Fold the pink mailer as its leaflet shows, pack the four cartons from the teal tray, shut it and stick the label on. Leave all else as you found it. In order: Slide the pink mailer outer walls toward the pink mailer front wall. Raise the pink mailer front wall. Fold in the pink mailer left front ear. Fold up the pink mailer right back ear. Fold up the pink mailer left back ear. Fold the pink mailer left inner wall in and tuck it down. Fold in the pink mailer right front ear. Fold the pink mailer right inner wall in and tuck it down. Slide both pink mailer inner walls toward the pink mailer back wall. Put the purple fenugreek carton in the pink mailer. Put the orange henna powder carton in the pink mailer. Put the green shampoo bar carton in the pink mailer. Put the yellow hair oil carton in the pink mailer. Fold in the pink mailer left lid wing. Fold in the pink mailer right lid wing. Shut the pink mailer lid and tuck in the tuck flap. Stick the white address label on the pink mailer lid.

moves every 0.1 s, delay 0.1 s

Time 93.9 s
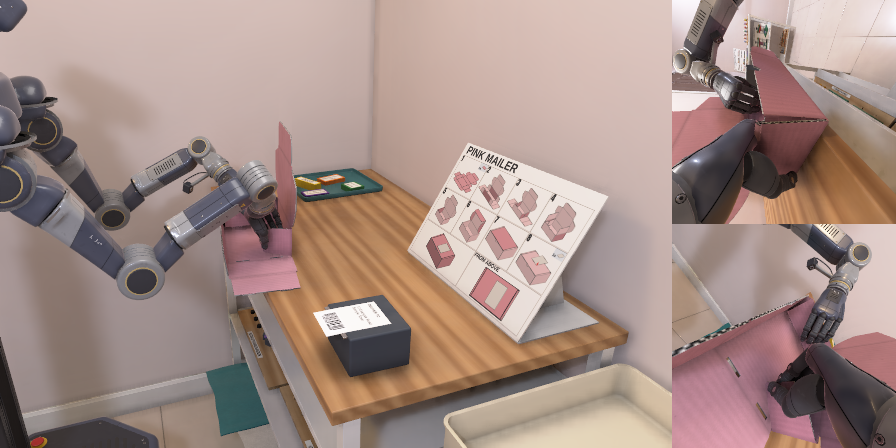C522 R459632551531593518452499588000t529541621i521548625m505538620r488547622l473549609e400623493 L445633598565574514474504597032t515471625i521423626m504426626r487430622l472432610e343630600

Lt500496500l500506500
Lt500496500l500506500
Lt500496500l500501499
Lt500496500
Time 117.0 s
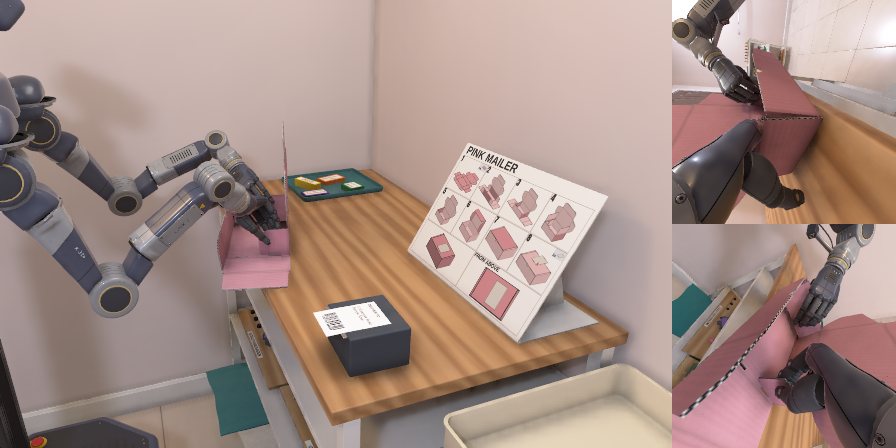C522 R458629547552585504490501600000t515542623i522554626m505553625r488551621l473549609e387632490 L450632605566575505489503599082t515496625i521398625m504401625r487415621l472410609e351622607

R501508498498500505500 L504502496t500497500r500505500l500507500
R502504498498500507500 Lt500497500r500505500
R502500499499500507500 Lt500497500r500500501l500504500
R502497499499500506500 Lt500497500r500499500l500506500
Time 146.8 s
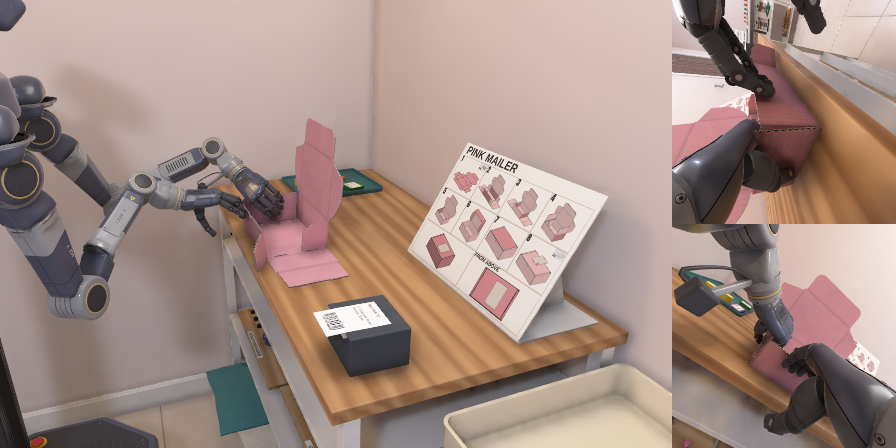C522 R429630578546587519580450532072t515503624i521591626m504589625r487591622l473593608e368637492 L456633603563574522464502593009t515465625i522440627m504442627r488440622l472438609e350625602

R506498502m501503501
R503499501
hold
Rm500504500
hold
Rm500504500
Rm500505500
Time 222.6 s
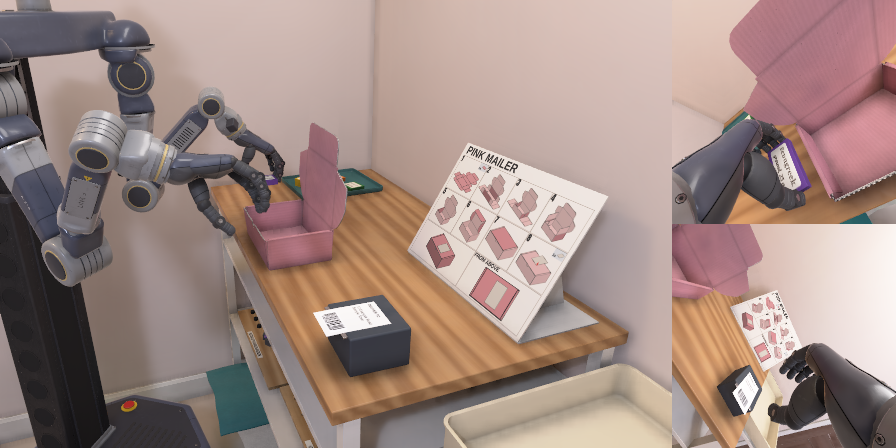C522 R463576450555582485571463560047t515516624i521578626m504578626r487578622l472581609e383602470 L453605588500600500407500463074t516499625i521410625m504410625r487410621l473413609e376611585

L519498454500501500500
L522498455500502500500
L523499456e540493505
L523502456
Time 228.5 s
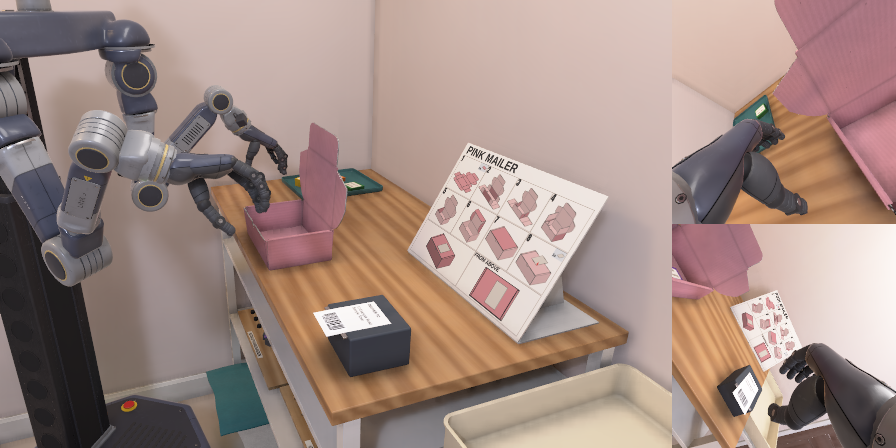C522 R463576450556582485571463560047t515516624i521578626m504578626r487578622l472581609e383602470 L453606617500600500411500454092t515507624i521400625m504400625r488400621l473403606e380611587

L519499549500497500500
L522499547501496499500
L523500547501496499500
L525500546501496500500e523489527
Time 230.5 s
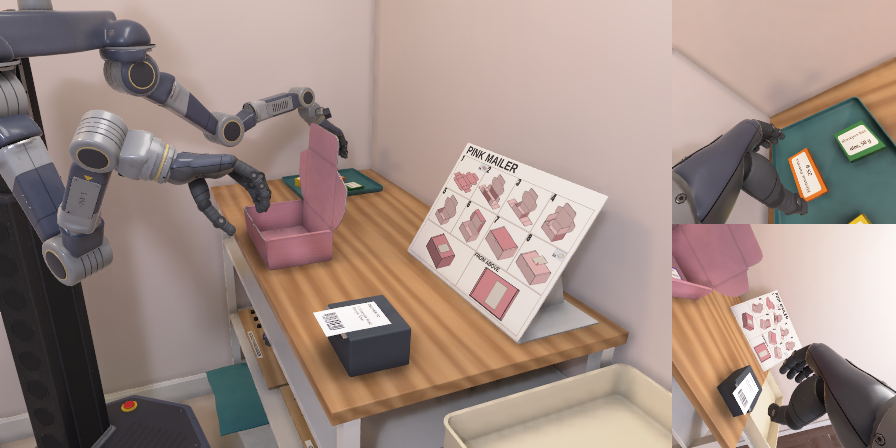C522 R463576451555582485571463560047t515516624i521578626m504578626r487578622l472581609e383602470 L498617693500600499421499439092t515507624i521400625m504400625r488399621l473403606e420579627

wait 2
L499499498
L499499497
L499499498
hold
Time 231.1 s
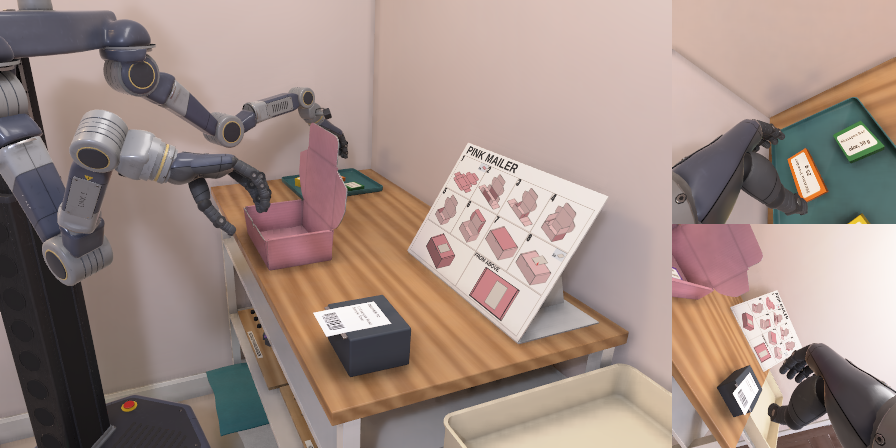C522 R463576451555582485571463560047t515516624i521578626m504578626r487578622l472581609e383602470 L498617693500600500421499439092t515507624i521400625m504400625r488399621l473403606e420579627

hold
L499510499500501499500t500503500i500497500m500497500r500496500l499494497
L500523499m500496500
L499530499500502500500m500497500
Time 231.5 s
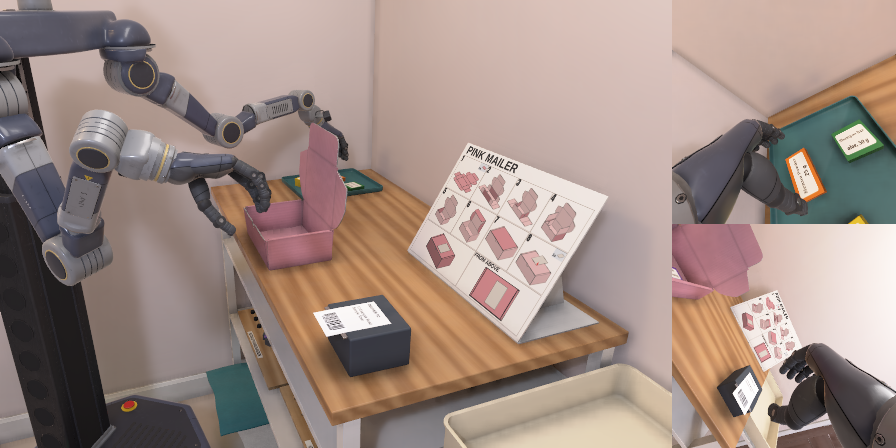C522 R463576451555582485571463560047t515516624i521578626m504578626r487578622l472581609e383602470 L498622693500600499420500440096t515509624i521397625m504397625r487396622l472399604e420580626

L500529499
L499523500
L499517499
L498512499
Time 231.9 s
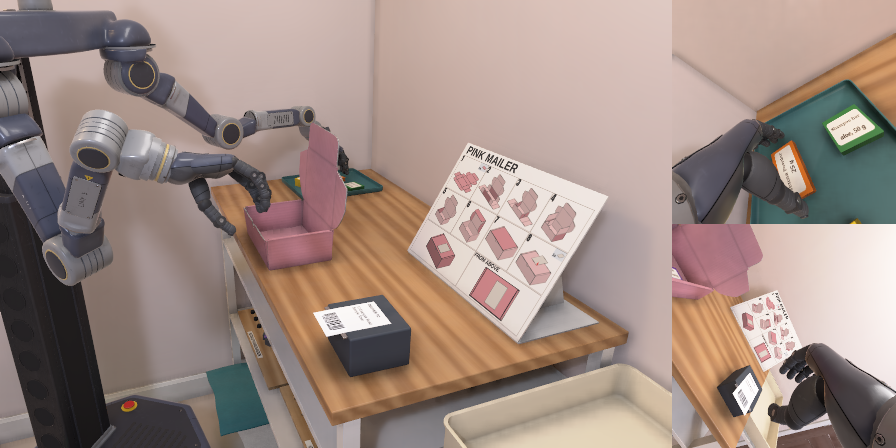C522 R463576451555582485571463560047t515516624i521578626m504578626r487578622l472581609e383602470 L499634693500600499419500441096t515510624i521397625m504396625r487396622l472398603e420580626

L498507499
L499502500
L499500499
hold
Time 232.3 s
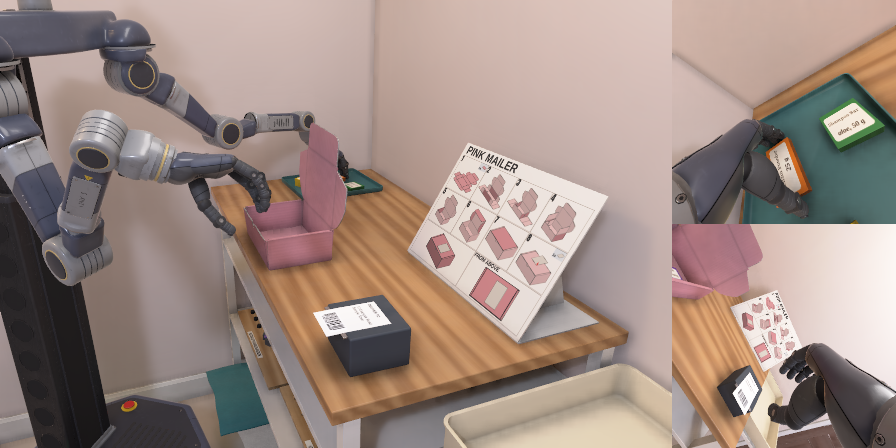C522 R463576451555582485571463560047t515516624i521578626m504578626r487578622l472581609e383602470 L499636693500600500419500441096t515510624i521397625m504396625r487396622l472398603e420580626

hold
Lt500494500i500504500m500505500r500505500l500504502
Li500504500
Lt500494500i500503500m500506500r500505500l500504502
Lt500494500i500499499m500506500r500505500l500505502
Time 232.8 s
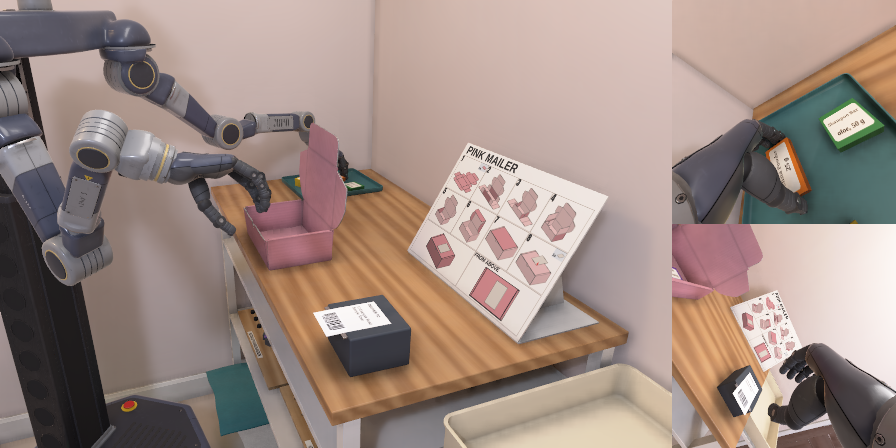C522 R463576451555582485571463560047t515516624i521578626m504578626r487578622l472581609e383602470 L499636693500600500419500441088t515505624i521403627m504400625r488400621l473403606e419581626

Lt500499500i500493498m500506500r500505500l500505502
Lm500506500r500505500l500505502
Lm500506500r500505500l499506501
Lr500505500
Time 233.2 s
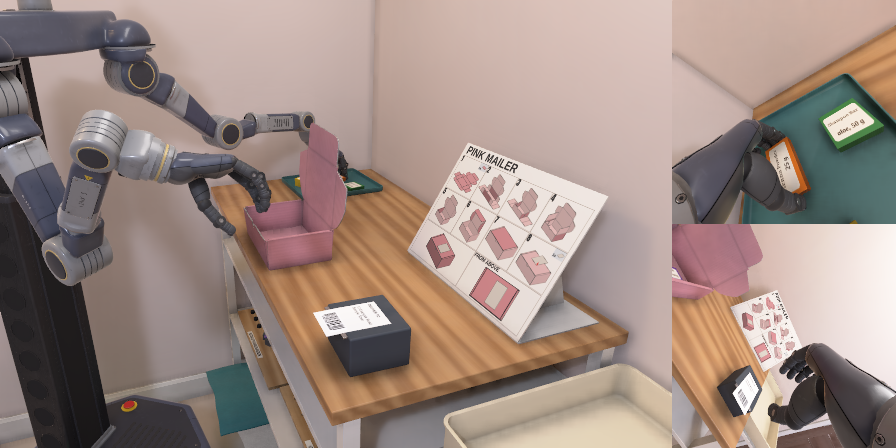C522 R463576451555582485571463560047t515516624i521578626m504578626r487578622l472581609e383602470 L499636693500600500419500441087t515504624i521398626m504405625r488405621l473410609e419581626

Lt500495501m500500501r500500501l499498499
Lt500486502i500503501m500501501r500499500l500491498
L498496499t500477501i500508502m500503500
L499491500t500475501i500510503m500507500r500502500
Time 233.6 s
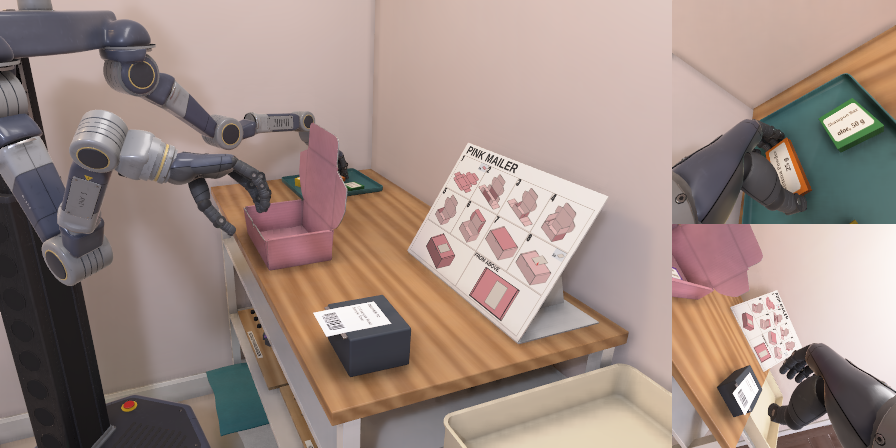C522 R463576451555582485571463560047t515516624i521578626m504578626r487578622l472581609e383602470 L498636693500600500419500441084t516501625i521399626m504405625r487405622l472407608e419581626

L498480499t499479500i500508502m500511500r500506501
L496467496
L491460488500501500500
L485459477500502500500r501505500
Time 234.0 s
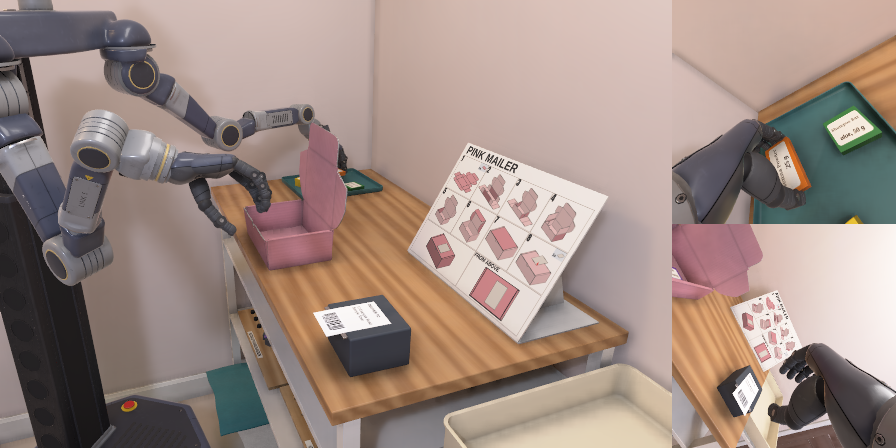C522 R463576451555582485571463560047t515516624i521578626m504578626r487578622l472581609e383602470 L497626692500600500419500441080t516499625i521402627m503405626r487405622l473405607e418583624

L479464468500502500500m501510499
L474472462500503500500e483523485
L472480459499504501500e481523484
L470486457499504501500t498479499e481522481
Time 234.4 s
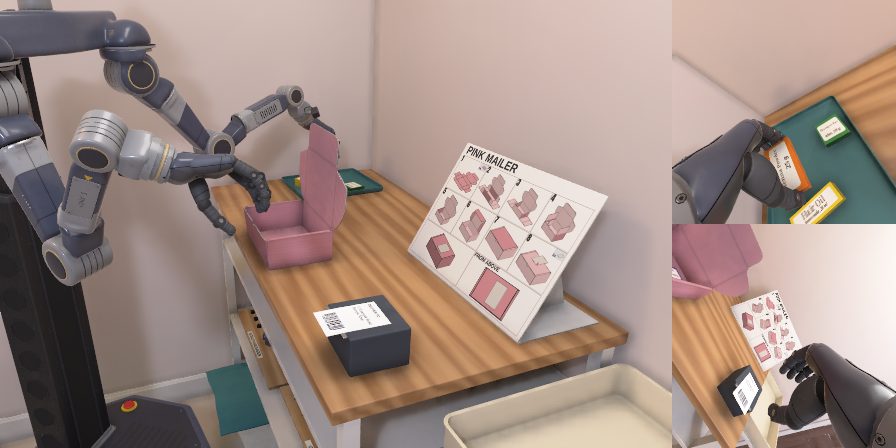C522 R463576451555582485571463560047t515516624i521578626m504578626r487578622l472581609e383602470 L488612677501600501417501444080t516499625i521403627m504405625r488405622l473405607e411594617

L470491455499504501500
L469494454499503500500
L469496454499503500500
L470496454499504501500
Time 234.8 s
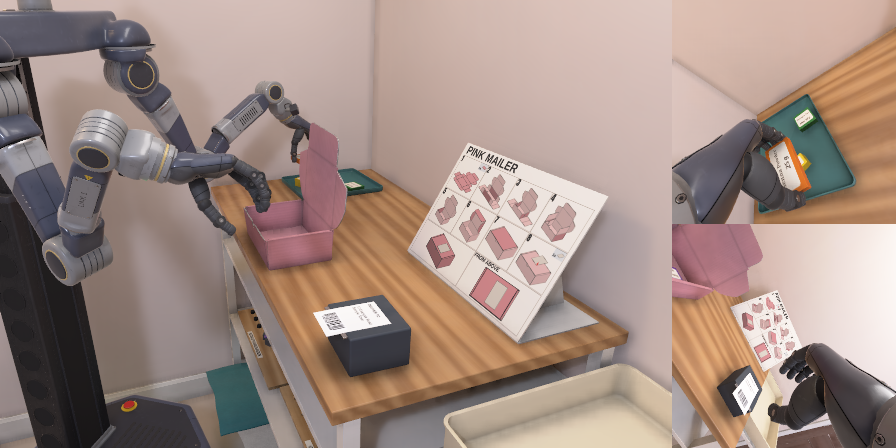C522 R463576451555582485571463560047t515516624i521578626m504578626r487578622l472581609e383602470 L477608661501600501415501447080t516499624i521403627m504405625r488406622l473405607e403601609

L471497454499504501500
L472497454499504501500
L473497453499504501500
L473498452499504500500
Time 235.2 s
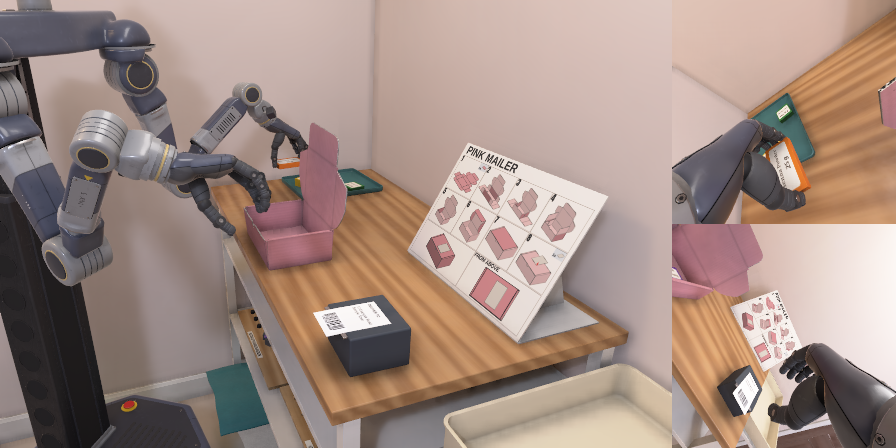C522 R463576451555582485571463560047t515516624i521578626m504578626r487578622l472581609e383602470 L463607638500600500412500453080t516499624i521403627m504405625r488406622l473405607e390609596

L475499451499504500500t497478500i500505501r500505500
L478499450500504501500
L482499449500503501500
L487499448499503500500
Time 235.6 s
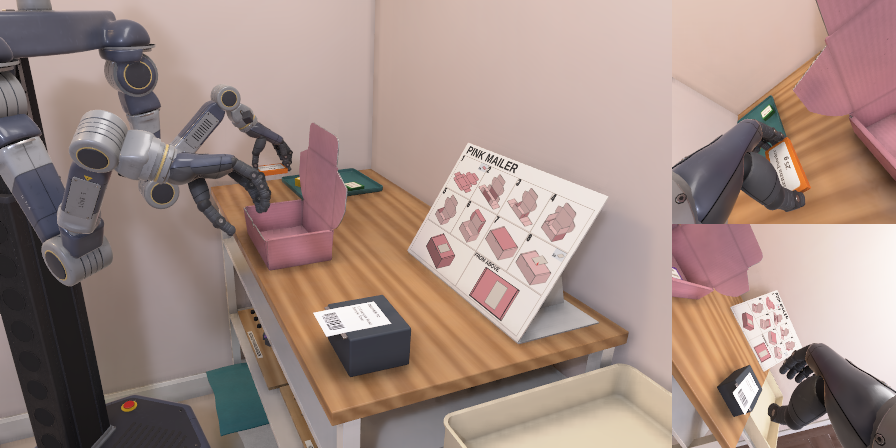C522 R463576450555582485571463560047t515516624i521578626m504578626r487578622l472581609e383602470 L452606616500600501409500458080t514500624i521404627m504406625r487406621l473405607e378611585

L495498447499504500500
L504498448500504501500t500477500i499503501r501506501
L513498450500503501500
L521497452499503500500
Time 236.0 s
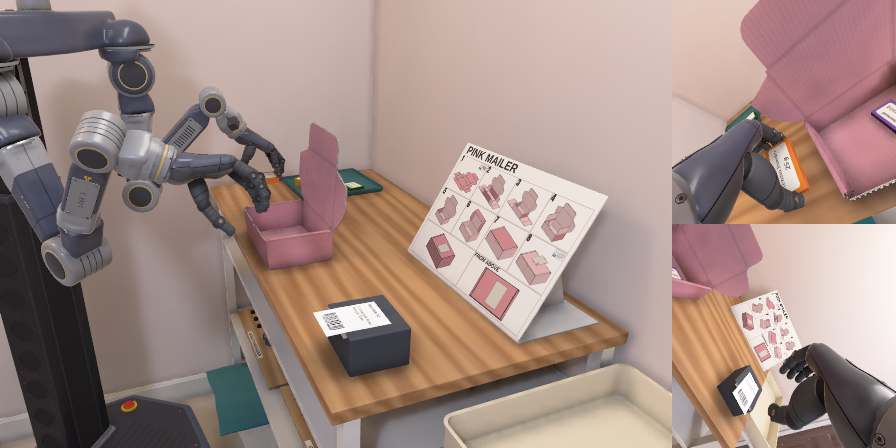C522 R463576450555582485571463560047t515516624i521578626m504578626r487578622l472581609e383602470 L452605593500600501407500462080t514500624i521403627m504406625r488406622l473405607e376611585

L526501456499503500500
L527509460t500478500i500504501r500505500
L521516469
L512521482
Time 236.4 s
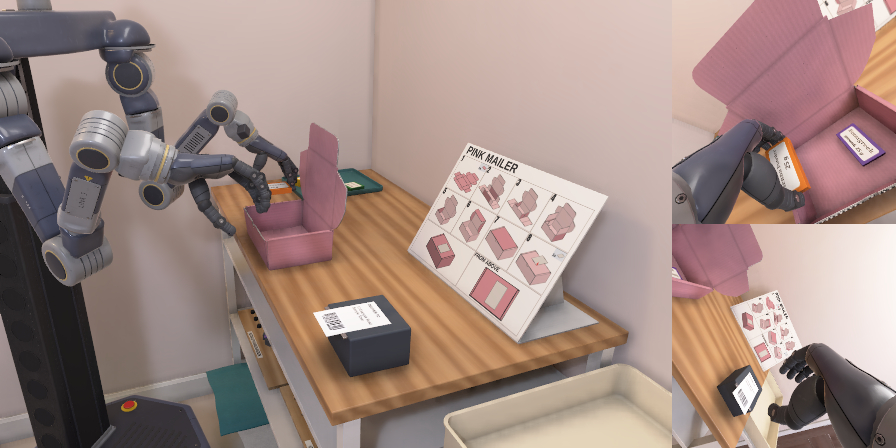C522 R463576450555582485571463560047t515516624i521578626m504578626r487578622l472581609e383602470 L463608574499600500406500465080t515499625i521403627m504405625r487405622l473405607e387610588

L506519492
L502511498
L500504500
hold
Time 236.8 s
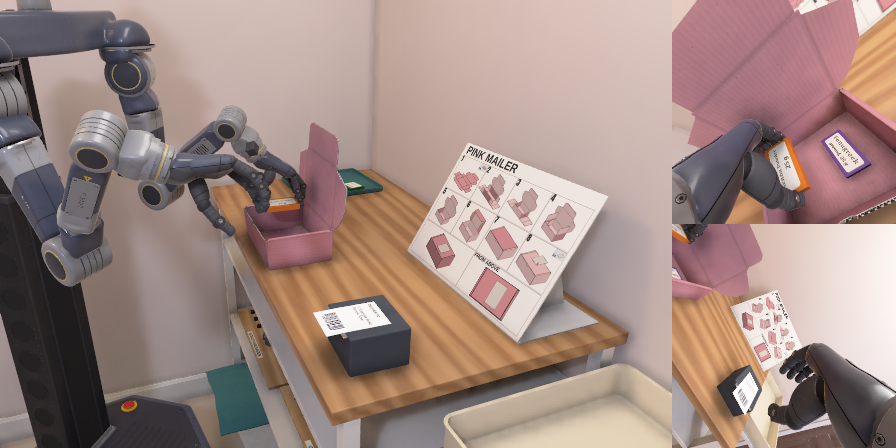C522 R463576450556582485571463560047t515516624i521578626m504578626r487578622l472581609e383602470 L466615571500600500406500465080t515499625i521403627m504405625r487405621l473405607e384610587

hold
L499500501
hold
L500506501
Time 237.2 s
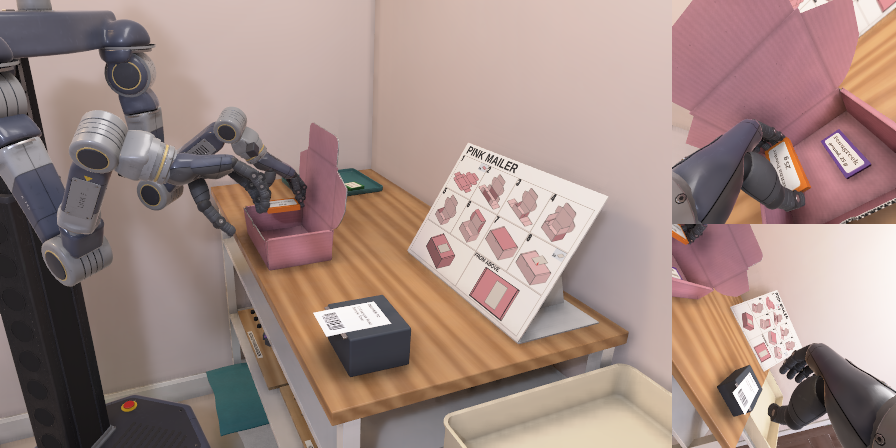C522 R463576450555582485571463560047t515516624i521578626m504578626r487578622l472581609e383602470 L466615571500600500406500465080t515499625i521403627m504405625r487405621l473405607e384610587

L502516501
L502526501
L501532501
L500532501500499499500
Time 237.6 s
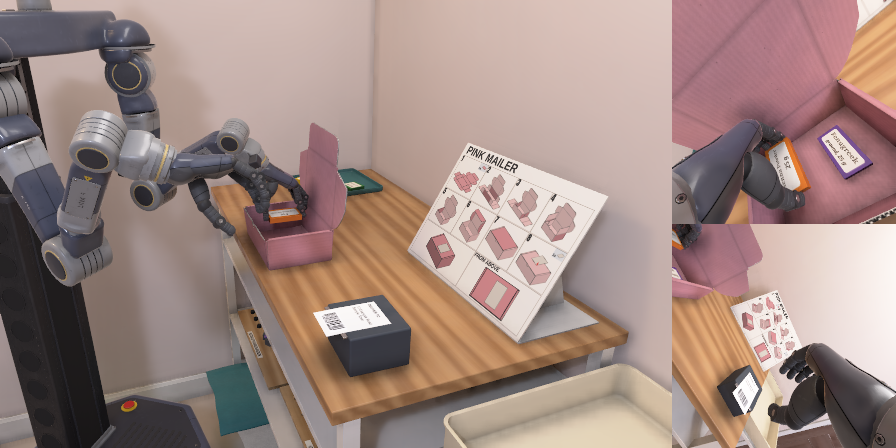C522 R463576450555582485571463560047t515516624i521578626m504578626r487578622l472581609e383602470 L467626571499600500406499465080t515499625i521403627m504405625r487405621l473405607e377611586

L499527501
L499520500
L499513500
L499507500
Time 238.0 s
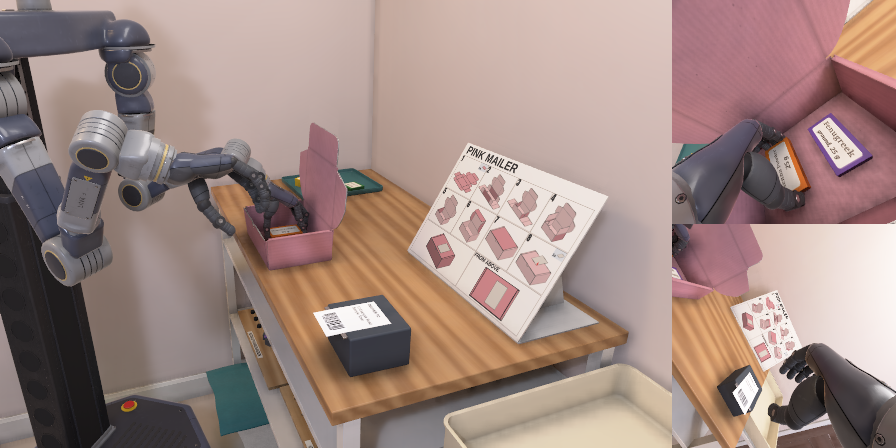C522 R463576450555582485571463560047t515516624i521578626m504578626r487578622l472581609e383602470 L467635571500600500407500464080t515499625i521403627m504405625r487405621l473405607e372611585

hold
hold
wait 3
L499500501
L499500502
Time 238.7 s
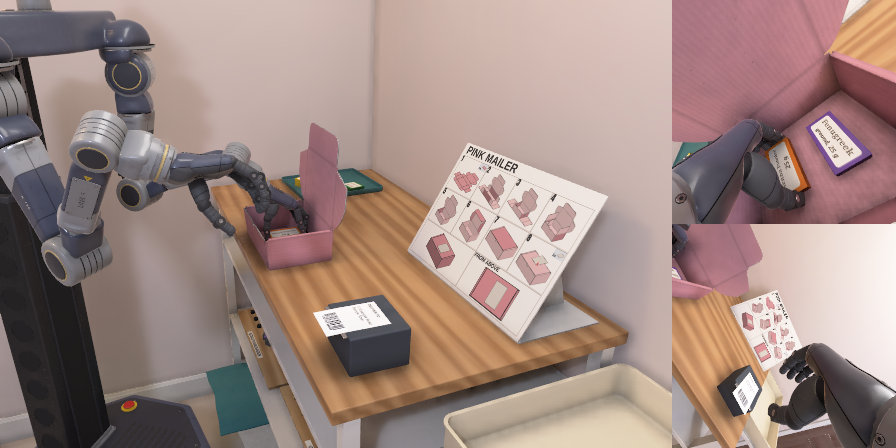C522 R463576450555582485571463560047t515516624i521578626m504578626r487578622l472581609e383602470 L467636571500600500407500464080t515499625i521403627m504405625r487405621l473405607e371611585

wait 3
Lt499489500i500502500m500505500r500503500
Lt500499500i500499500m500501500r500500501
Lt500501500i500499500m500498500r500498500l500499499
Lt500502500i500498499m500497500r500497500l500497499
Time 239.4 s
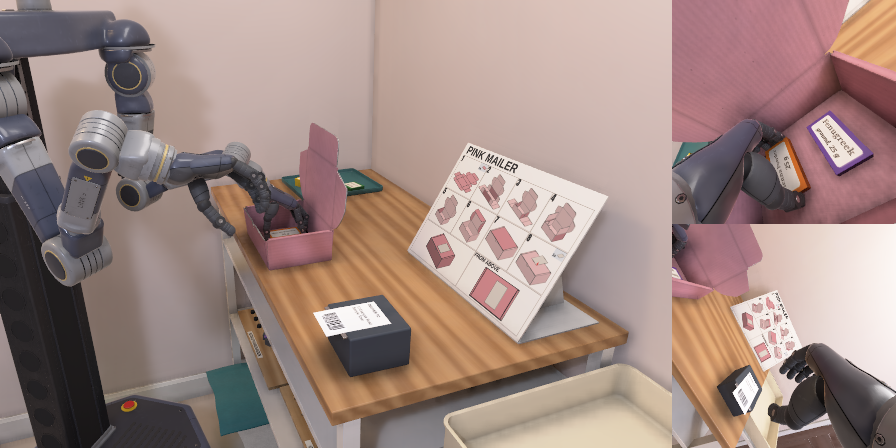C522 R463576450555582485571463560047t515516624i521578626m504578626r487578622l472581609e383602470 L467636571501600500407500464082t515501624i521403627m504405625r487405622l473405607e371611585

Lt500503501i500499500m500496500r500496500l500496498
L499500500t500507500i500497499m500494500r500493500l500495498
Li500495499l500493496
Li500495498l499495498
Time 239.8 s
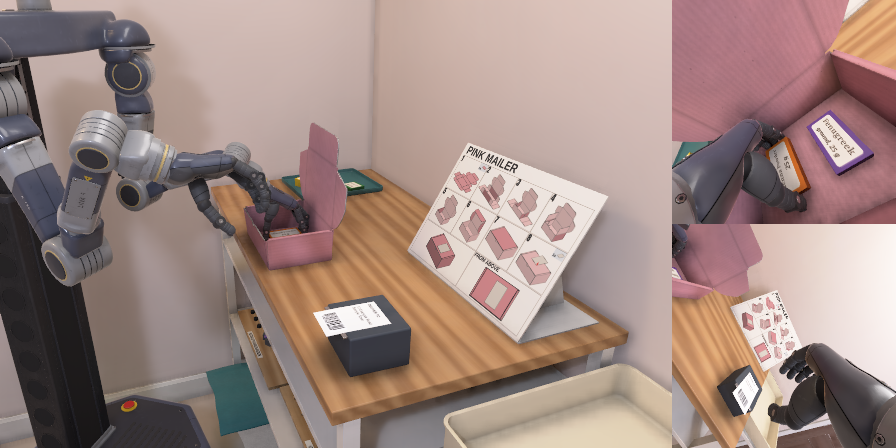C522 R463576450555582485571463560047t515516624i521578626m504578626r487578622l472581609e383602470 L467636572500600500407500464092t515507625i521400626m504399625r487399622l473400605e371611585

hold
Li501500500l499500500
L499496500i500501501
L499491500
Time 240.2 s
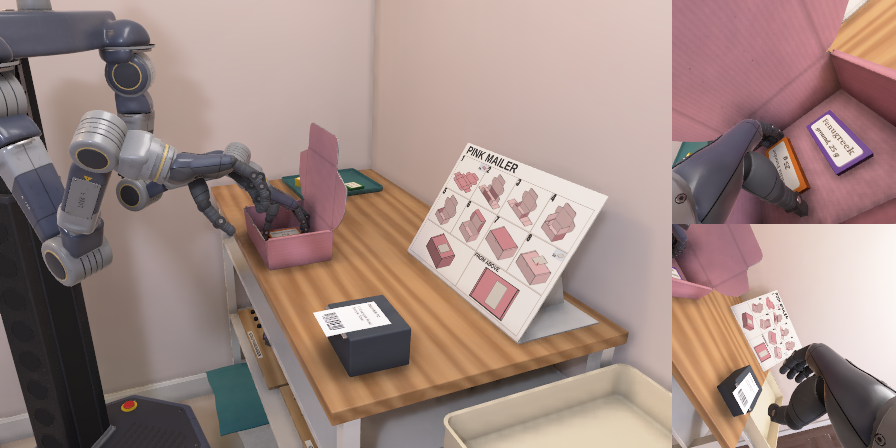C522 R463576450555582485571463560047t515516624i521578626m504578626r487578622l472581609e383602470 L467636571500600500407500464096t515509624i521396625m504398625r487397622l472397603e371611585

L499481501
L498469502
L495458504
L491452508
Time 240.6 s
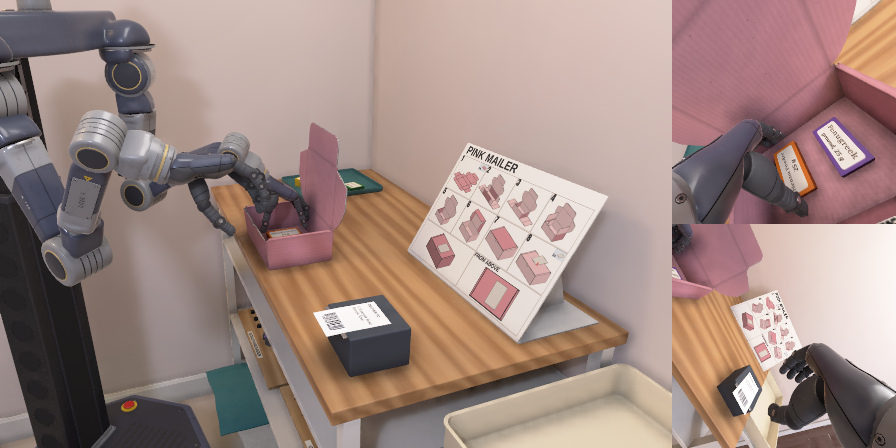C522 R463576450555582485571463560047t515516624i521578626m504578626r487578622l472581609e383602470 L467625572501600500407500464096t515509624i521399626m504397625r487397622l472398603e377611586

L486454516e522499507
L480462526500500501500
L475474535
L473488541500499500500
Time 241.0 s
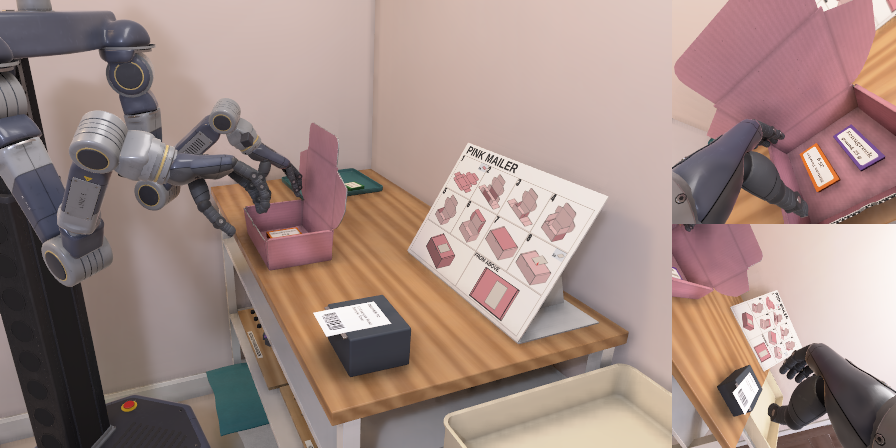C522 R463576450555582485571463560047t515516624i521578626m504578626r487578622l472581609e383602470 L460607581500600500407500464096t515509624i521399626m504397625r487397622l472398603e381611588

L475498546500498500500
L481501549500497501500
L490501551
L499501553500498500500
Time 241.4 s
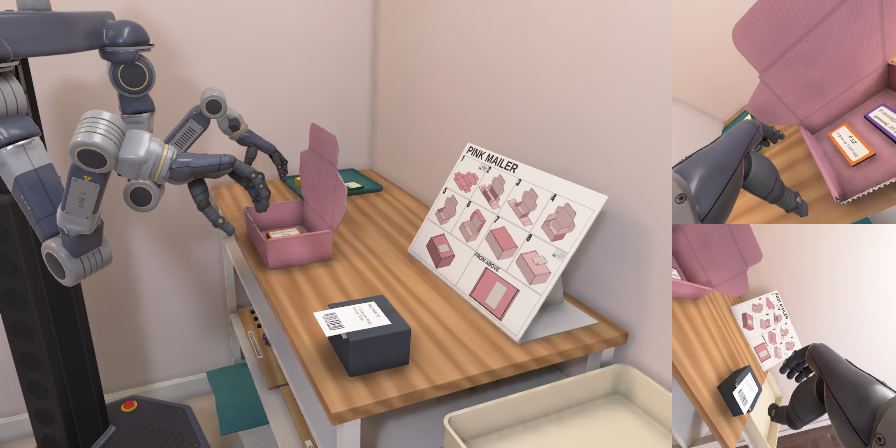C522 R463576450556582485571463560047t515516624i521578626m504578626r487578622l472581609e383602470 L451606601500600499408500461096t515509624i521399626m504397625r487397622l472398603e375611584

L508501552501497500500
L516500550501497500500
L523499547
L528499544500498499500
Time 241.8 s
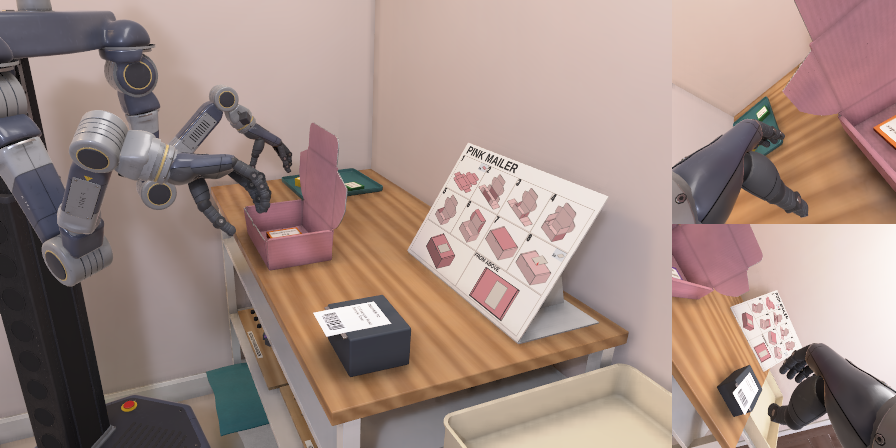C522 R463576450555582485571463560047t515516624i521578626m504578626r487578622l472581609e383602470 L456606624500600500409499458096t515509624i521399626m504397625r487397622l472398603e386610592

L533500540500497499500
L536500536501497500500
L539499534501498500500
L542499532501498499500e527483525
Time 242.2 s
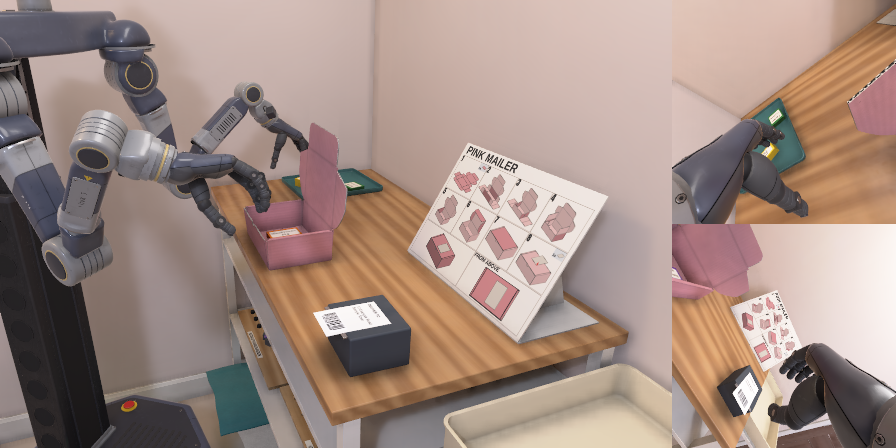C522 R463576451556582485571463560047t515516624i521578626m504578626r487578622l472581609e383602470 L469607639499600499410499456096t515509624i521399626m504397625r487397622l472398603e397606600

L543500529501497499500
L543500528501497499500
L545501526501498499500
L545502526501498499500
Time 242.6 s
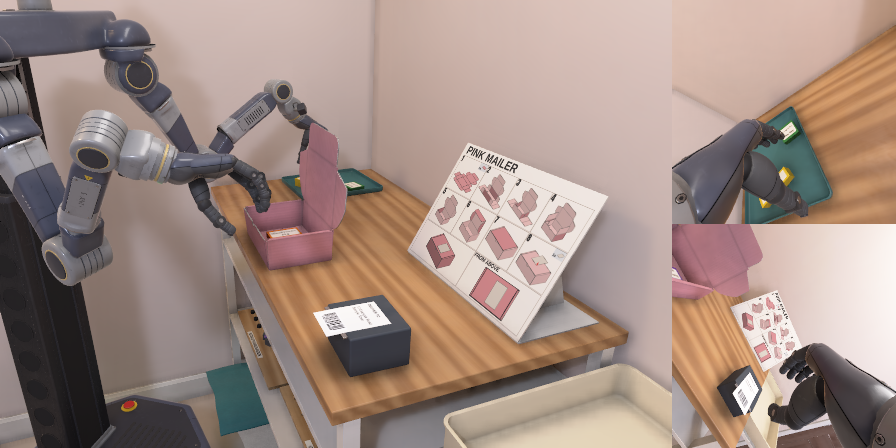C522 R463576451555582485571463560047t515516624i521578626m504578626r487578622l472581609e383602470 L488607653499600499412499453096t515509624i521399626m504397625r487397622l472398603e409598611

L544505526501497499500
L543510525
L536515521
L524519514
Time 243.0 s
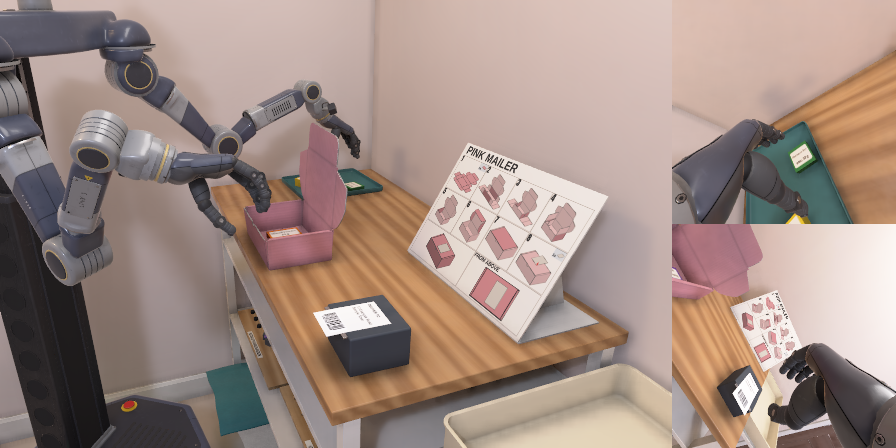C522 R463576451555582485571463560047t515516624i521578626m504578626r487578622l472581609e383602470 L510610667499600499413499450096t515509624i521399626m504397625r487397622l472398603e424582619

L514517506
L507510502
L502504500
hold
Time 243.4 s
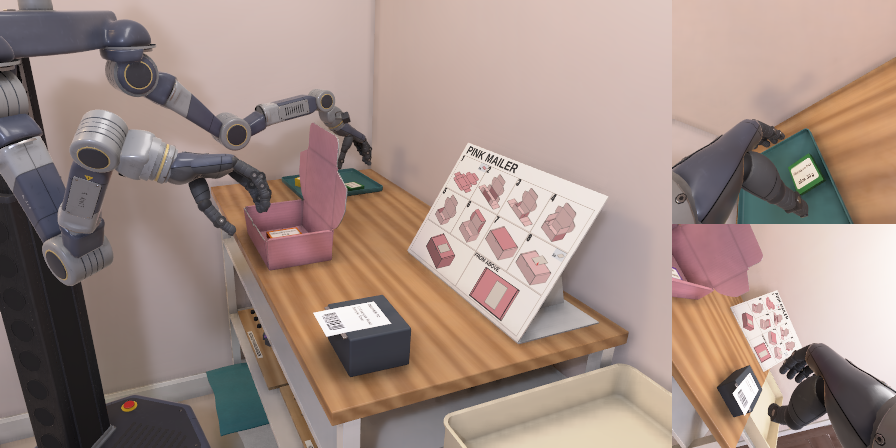C522 R463576451555582485571463560047t515516624i521578626m504578626r487578622l472581609e383602470 L516617670500600499413499450096t515509624i521399626m504397625r487397622l472398603e427578620

hold
hold
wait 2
L499498498
hold
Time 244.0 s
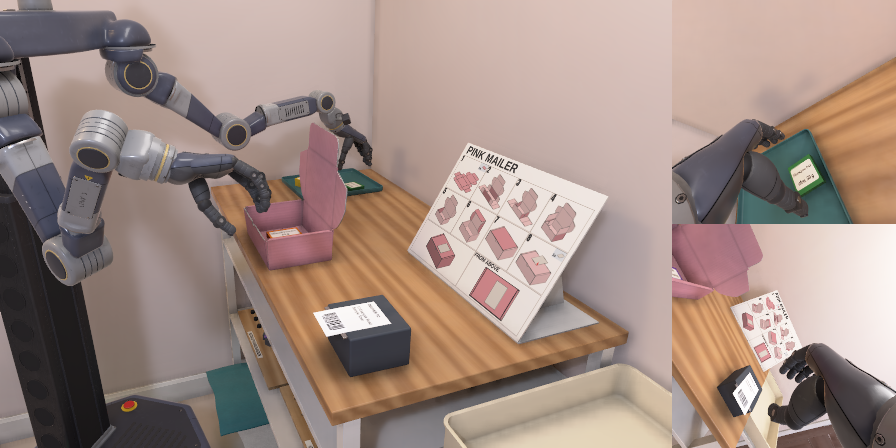C522 R463576451555582485571463560047t515516624i521578626m504578626r487578622l472581609e383602470 L516617670500600500413500450096t515509624i521399626m504397625r487397622l472398603e427579620

hold
hold
L498510499500498500500t500491500i500505499m500509500r500508500l500504502
L499523499500497500500t500488500i500509499m500512500r500512500l501506503
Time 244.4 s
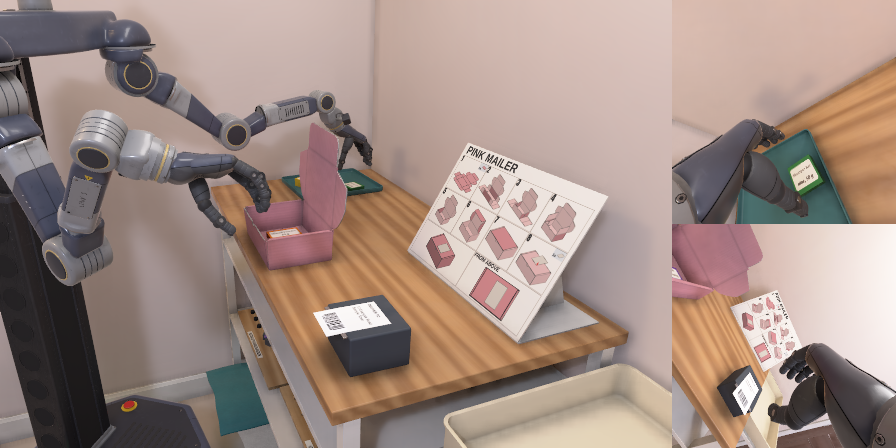C522 R463576451555582485571463560047t515516624i521578626m504578626r487578622l472581609e383602470 L516617670500600500414500450096t515509624i521399626m504398625r487397622l472398603e427579619

L499529499500498500500i500510499r500511500
L499529500500498500500t500490501i500504501m500503500l500507503
L499524499t500499500i500502500m500502500l500499500
L499517499m500501500l500503501
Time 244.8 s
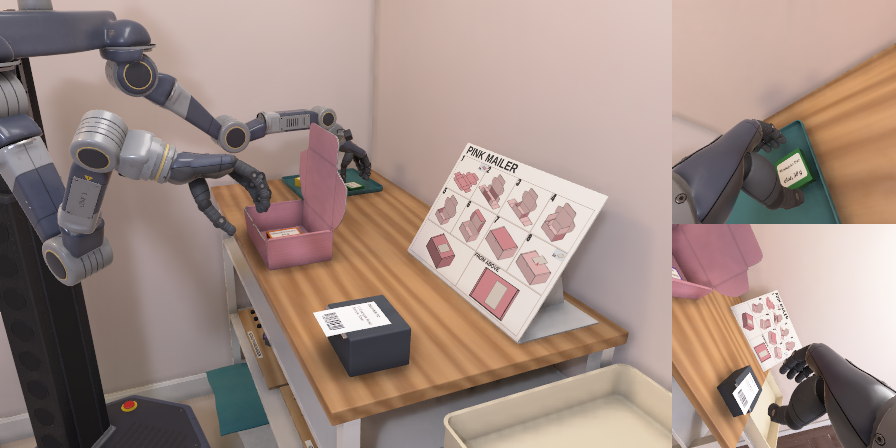C522 R463576451555582485571463560047t515516624i521578626m504578626r487578622l472581609e383602470 L517631670499600499416499446071t515494625i521409626m504409625r487409622l472406607e426580618

L499512499l500502501
L499507499
L499503499
hold
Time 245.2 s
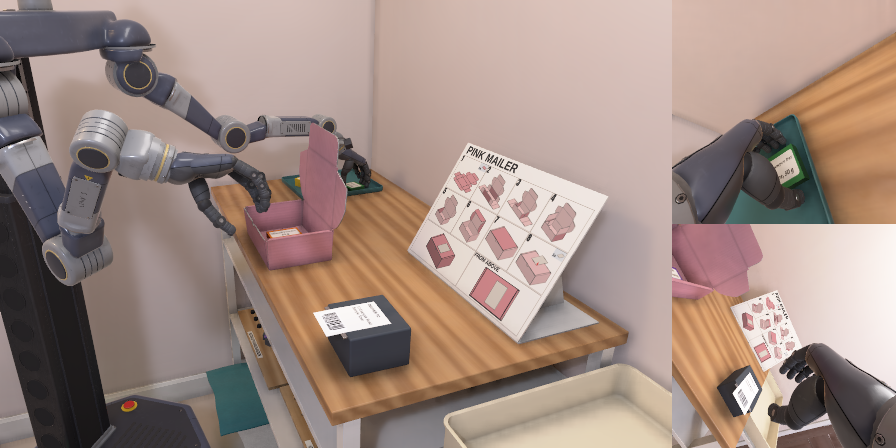C522 R463576451555582485571463560047t515516624i521578626m504578626r487578622l472581609e383602470 L517636670500600500416499446072t515497624i521410625m504410625r487409622l472407608e426580618

hold
L498498499
hold
hold
Lt500496500i500506500m500504500r500504500l500504501
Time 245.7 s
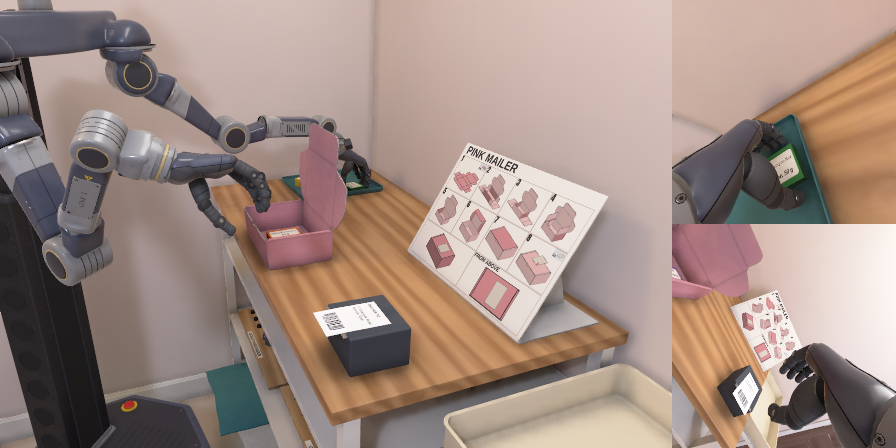C522 R463576451555582485571463560047t515516624i521578626m504578626r487578622l472581609e383602470 L516636670500600500416500446072t515497624i521410625m504410625r487409622l472408608e426581618

Lt500495500m500505500r500505500l500505501
Lt500495500i500506500m500505500l500505501
Lt500495500i500506500m500505500r500505500l500505500
Lt500495500i500505500m500505500r500505500l500505500
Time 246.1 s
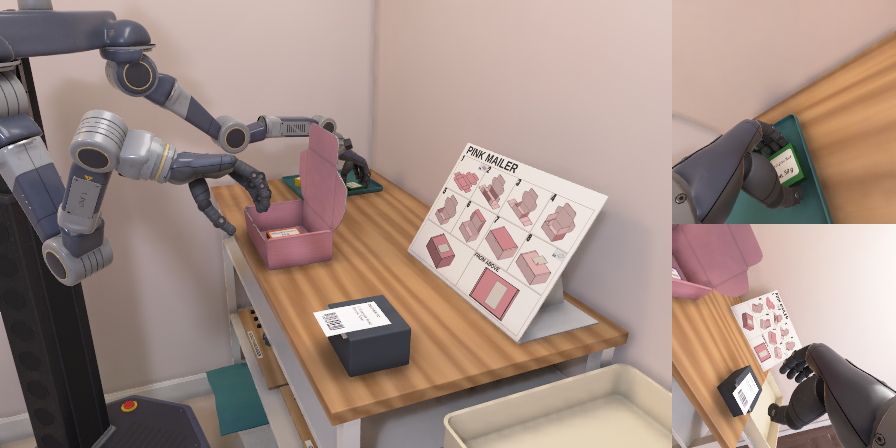C522 R463576451555582485571463560047t515516624i521578626m504578626r487578622l472581609e383602470 L516636670500600500416499446061t515492624i521417625m504415625r487414622l473414609e426581618

Lt500495500i500505500m500505500r500505500l500504500
Lt500495500i500505500m500505500r500505500l500505500
Lt500501500i500505500m500505500r500505500l500505500
Lt500501500i500499500m500505500r500505500
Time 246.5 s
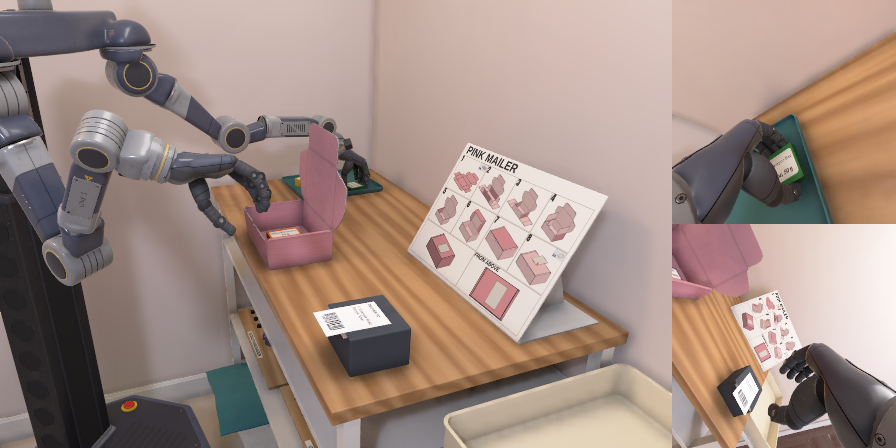C522 R463576451555582485571463560047t515516624i521578626m504578626r487578622l472581609e383602470 L516635670500600500416500446053t515489624i521422625m504421625r487421622l473421609e426581618

Lt500495500i500501500m501500500r500505500l500503500
Lt501484499i500504500m500500499
Lt501476497i500510499m500502499
L499498499t501477496i500511498m500504499r501503499
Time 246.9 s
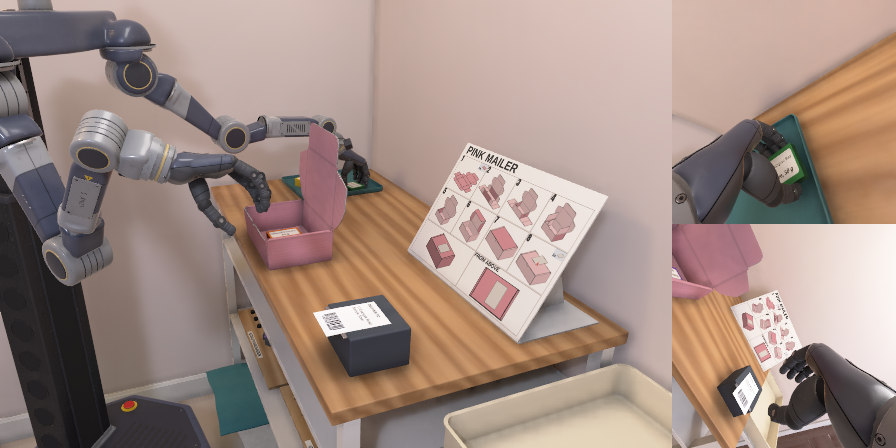C522 R463576451555582485571463560047t515516624i521578626m504578626r487578622l472581609e383602470 L516635670500600500416500446051t516487625i521421625m504421625r487422622l473423609e426581618

L499493499t500477496i500513498m500507499r501504499l500502500
L498486499i500514498
L496475498
L492465496t499478496
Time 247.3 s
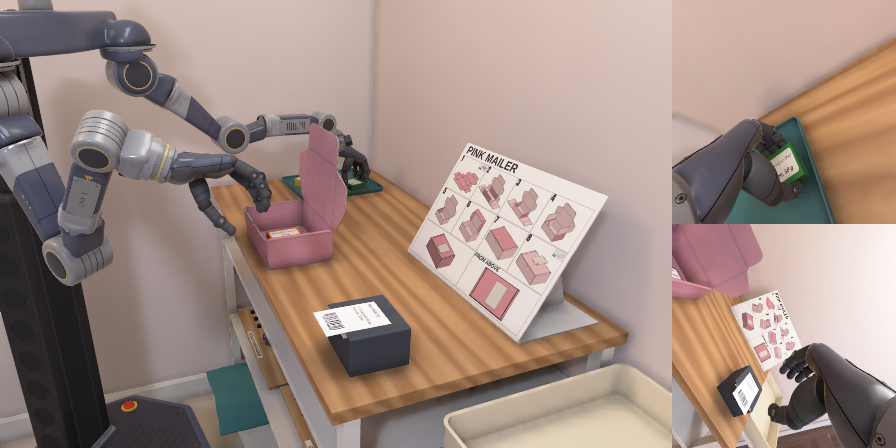C522 R463576451555582485571463560047t515516624i521578626m504578626r487578622l472581609e383602470 L516630669500600500416500446050t516486624i521422625m504422625r488422622l473425609e426581618

L484460490500501500500
L475461484
L466467480500502500500
L460475477500503500500
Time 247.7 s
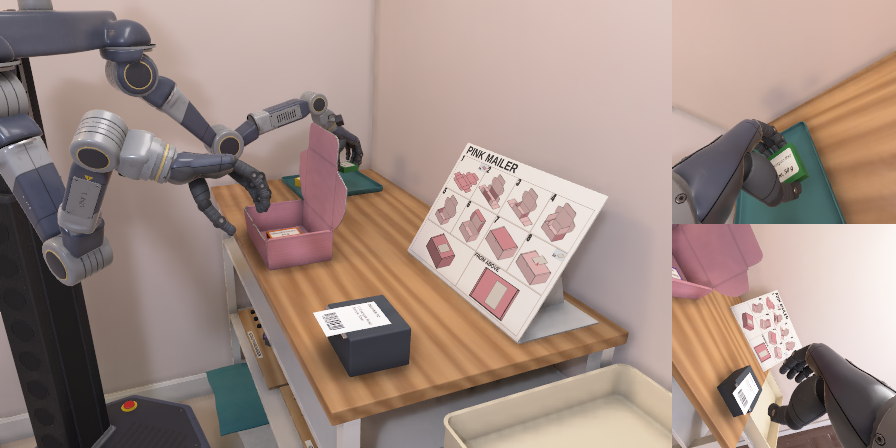C522 R463576451555582485571463560047t515516624i521578626m504578626r487578622l472581609e383602470 L506614664501600500415501448050t516486624i521422625m504422625r488422622l473425609e419589615

L457483474
L457489473499502501500e474522489
L456493472499503501500
L455495472499503501500
